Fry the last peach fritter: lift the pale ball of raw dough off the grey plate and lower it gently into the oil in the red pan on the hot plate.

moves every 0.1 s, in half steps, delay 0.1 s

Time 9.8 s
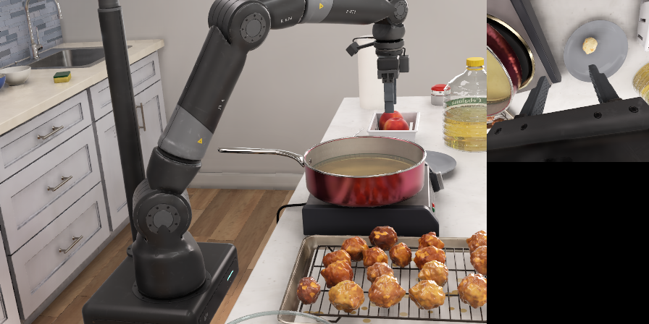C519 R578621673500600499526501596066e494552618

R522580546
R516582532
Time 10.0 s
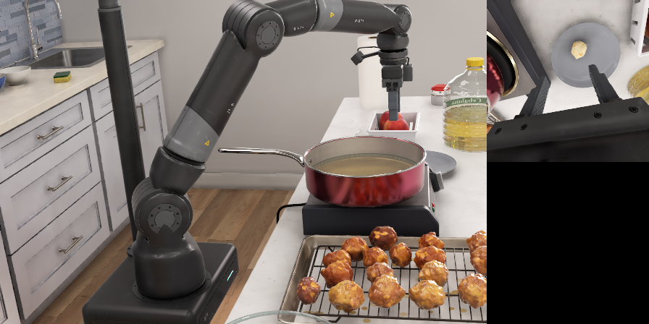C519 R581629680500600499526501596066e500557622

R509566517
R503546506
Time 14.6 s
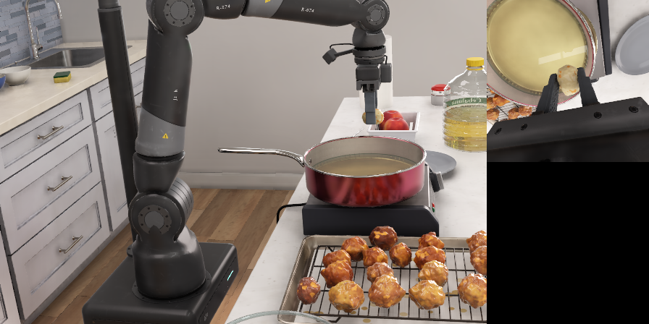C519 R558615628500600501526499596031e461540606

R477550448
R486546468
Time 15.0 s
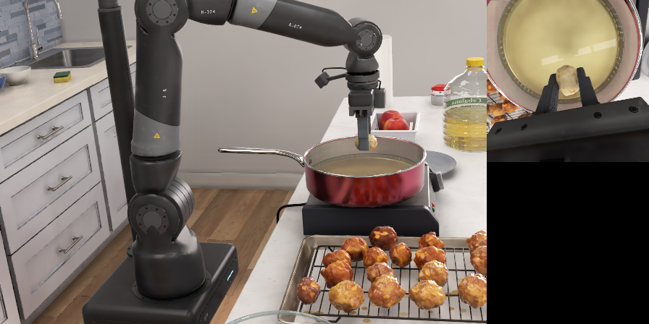C519 R553625616500600501526499596031e456539605

hold
hold
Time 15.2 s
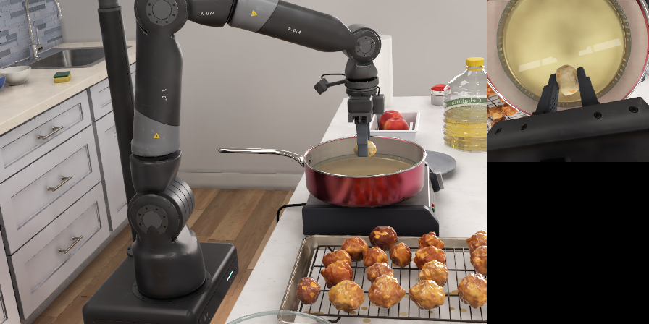C519 R552627615500600500526500596031e456539605

hold
R500514500
R500530500
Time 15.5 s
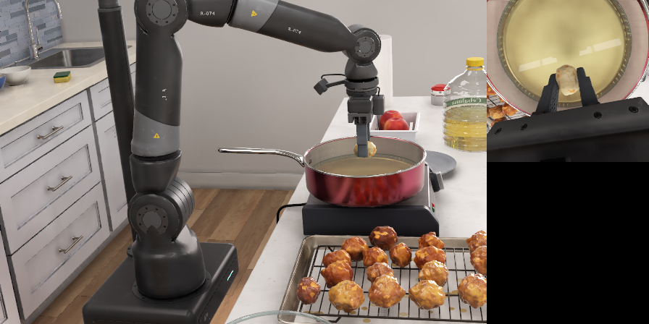C519 R552627615500600500526500596031e456539605

R500534500
R500530500
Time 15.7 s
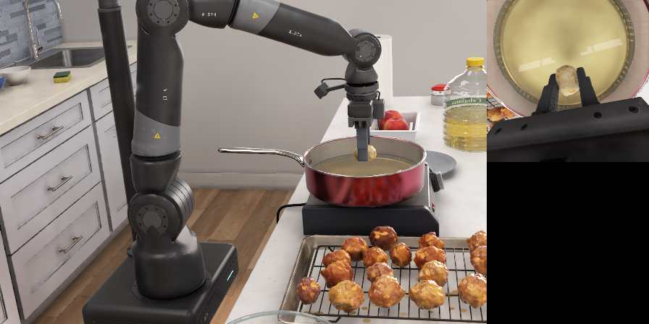C519 R552630615500600500526500596031e457539605

R500524500
R500518500
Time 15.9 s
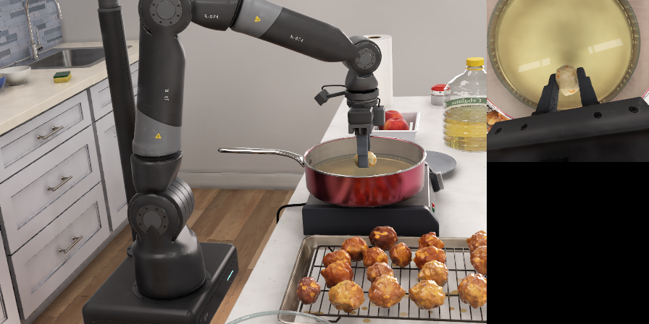C519 R552634615500600500526500596031e459539604

R500514500
R500514500
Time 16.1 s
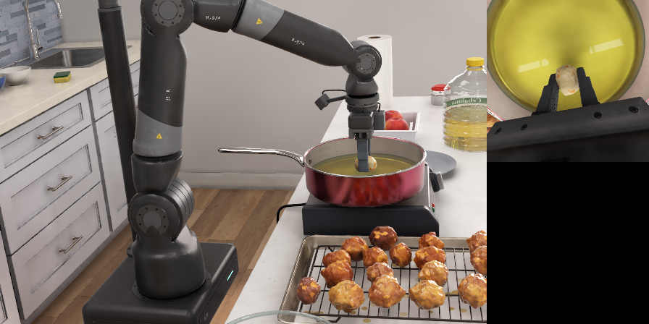C519 R552636615500600500526500596031e459539604

hold
hold
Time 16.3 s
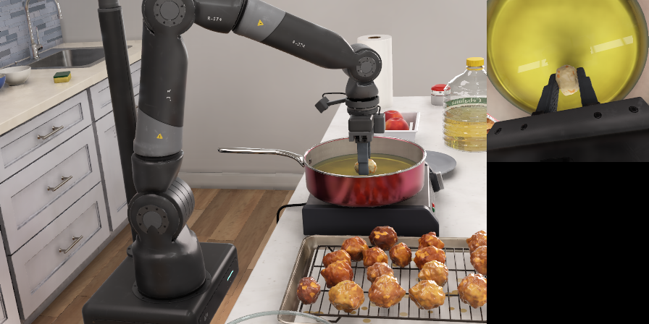C519 R552637615500600500526500596031e460539604

hold
hold
R500500500499500501535
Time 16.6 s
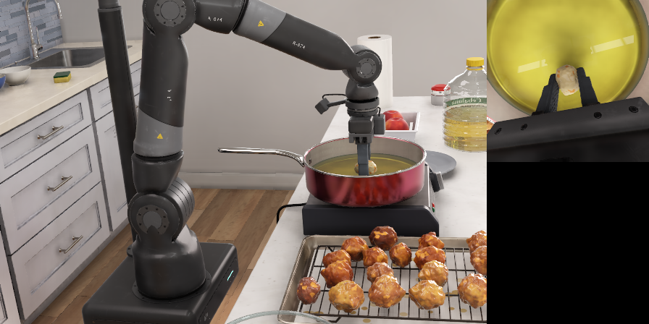C519 R552638615500600500526500596031e460539604

hold
hold
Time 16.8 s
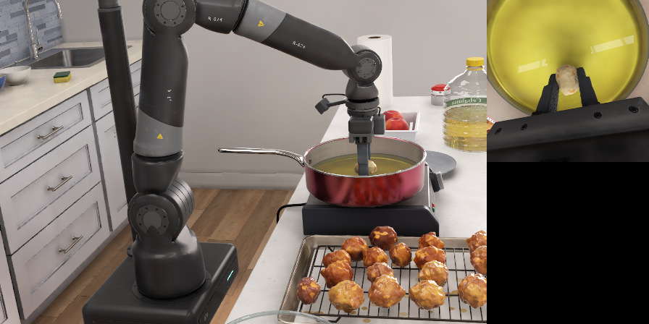C519 R552638615499600500526500596031e460539604

hold
hold
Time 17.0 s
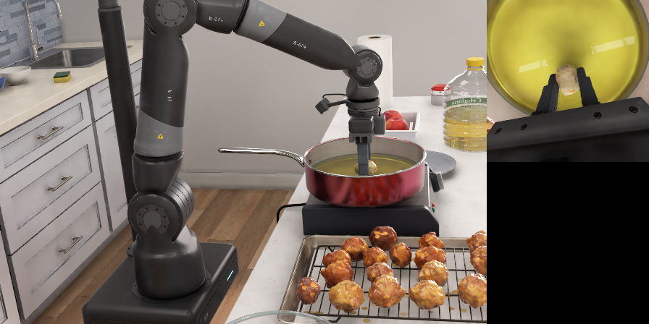C519 R552638615499600500526501596035e461539604

hold
hold
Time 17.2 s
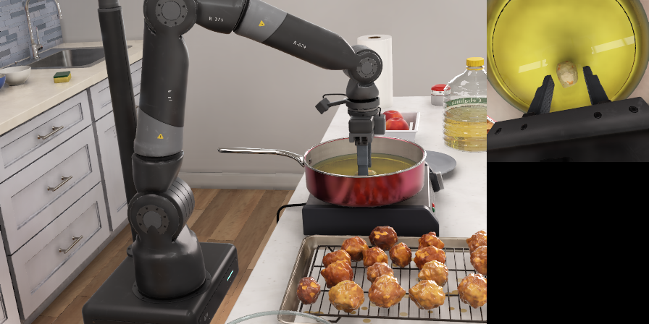C519 R552638615499600500526501596053e461539604

hold
R500496500
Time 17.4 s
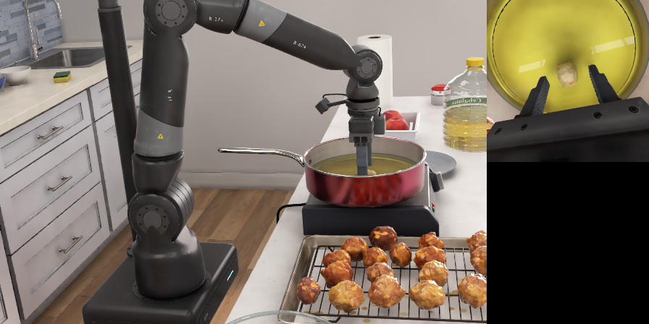C519 R552638615499600500526501596066e460539604

R500484500
R500466500
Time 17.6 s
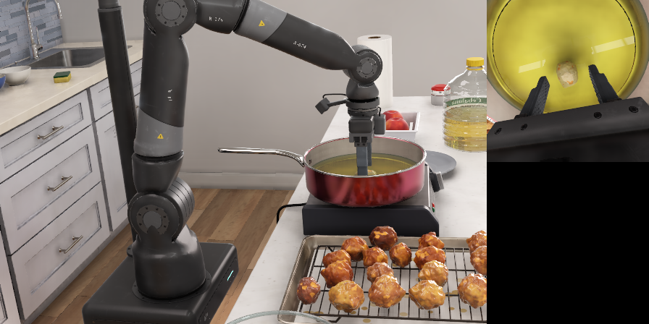C519 R552637615499600500526501596066e460539604

R500444500
R500426500
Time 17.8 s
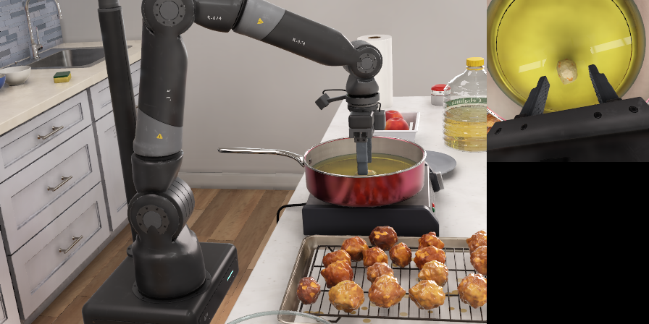C519 R552634616499600500526500596066e459539604

R499414499
R499410499
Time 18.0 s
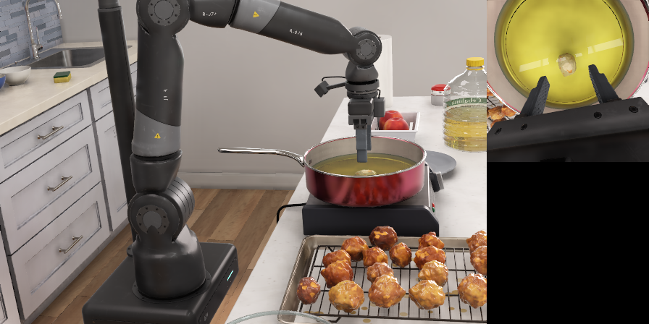C519 R552626616499600500526500596066e456539605

R500416500
R500426500500500500500
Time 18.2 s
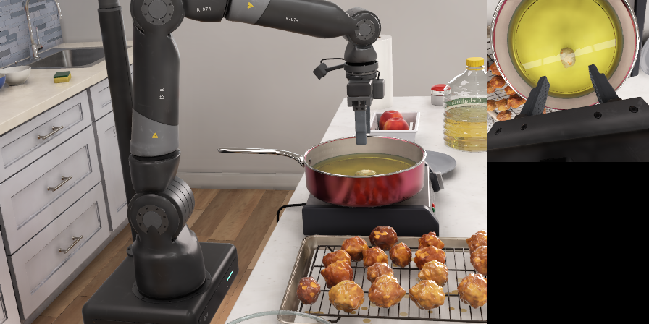C519 R552616615500600500526500596066e454539605

R499442501
R499460501
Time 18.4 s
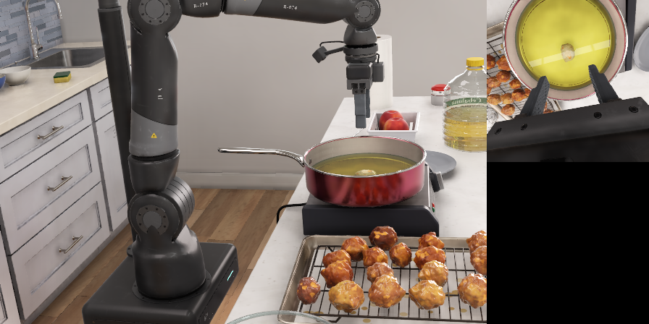C519 R552608615500600500526500596066e453538606

R501482501
hold
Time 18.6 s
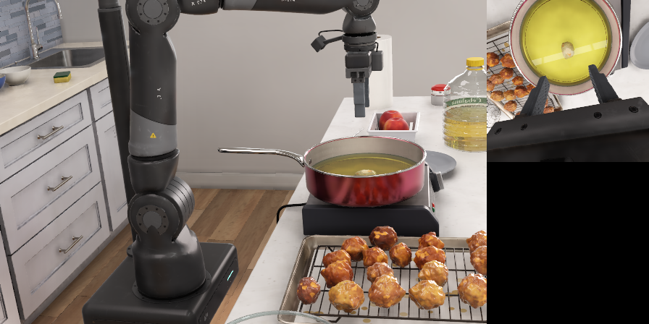C519 R552603616500600500526500596066e452538606

R500500500
hold
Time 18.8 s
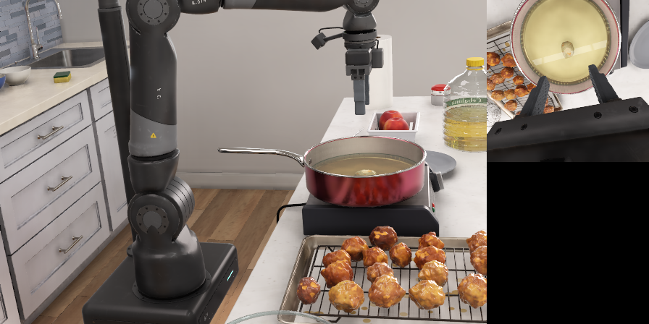C519 R552603616500600500526500596066e452538606

hold
hold
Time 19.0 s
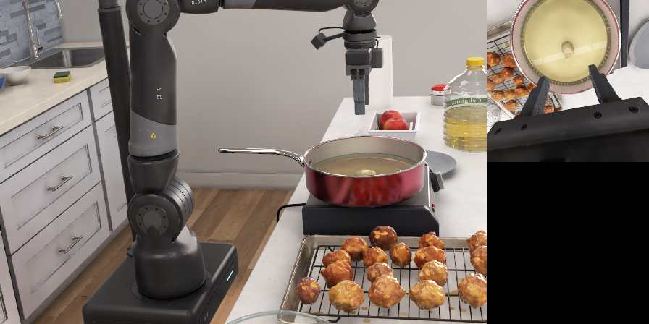C519 R552603616500600500526500596066e452538606

hold
hold
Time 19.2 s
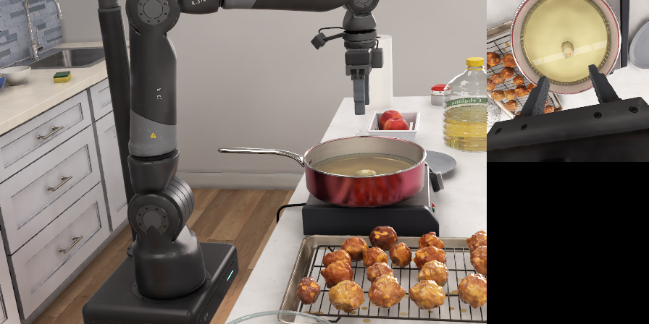C519 R552603616500600500526500596066e452538606

hold
hold
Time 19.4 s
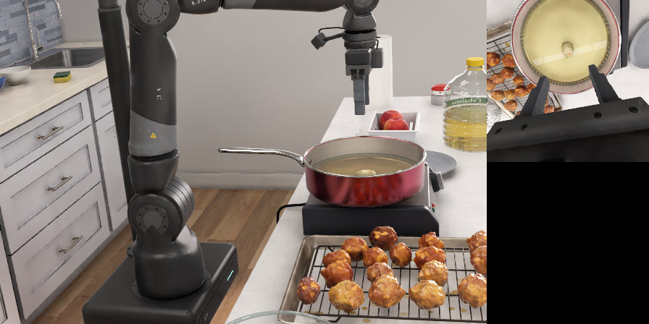C519 R552603616500600500526500596066e452538606

hold
hold
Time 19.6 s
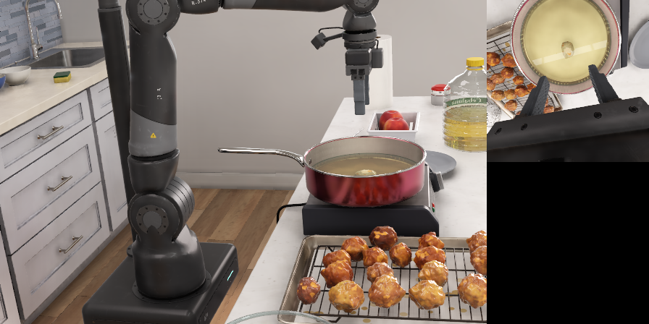C519 R552603616500600500526500596066e452538606

hold
hold
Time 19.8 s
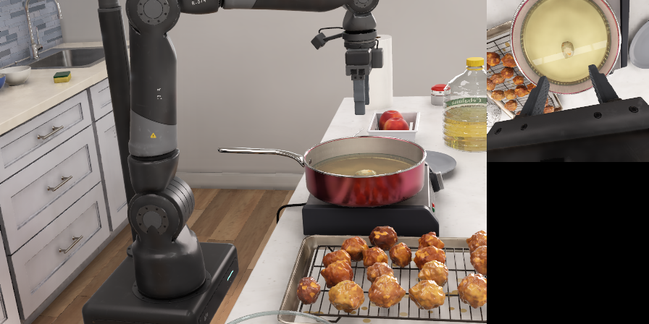C519 R552603616500600500526500596066e452538606

hold
hold
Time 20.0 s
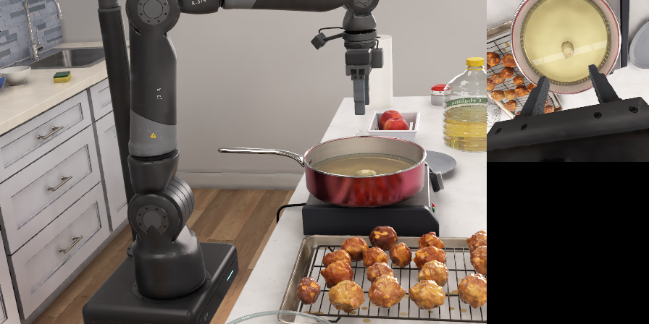C519 R552603616500600500526500596066e452538606

hold
hold
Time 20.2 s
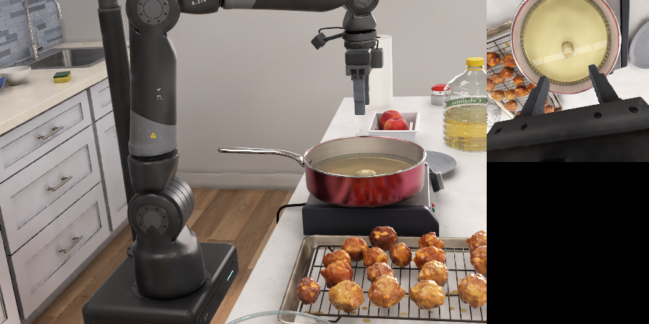C519 R552603616500600500526500596066e452538606

done
